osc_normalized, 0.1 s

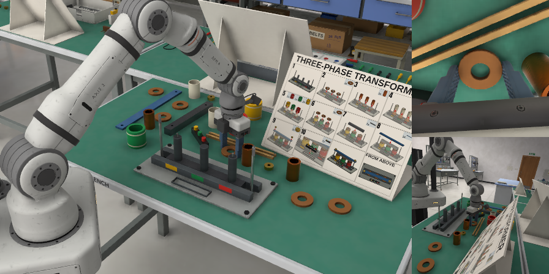R 583 267 813, 0 0 -100, 42 -91 0, 57. Base. Camera 211 -916 1620, 20 83 -52, 97 -24 0

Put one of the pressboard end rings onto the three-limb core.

[-0.006, -0.002, 0.055, 0.000, 0.000, 0.000, 0.13, 0.000, 0.000, 0.000]
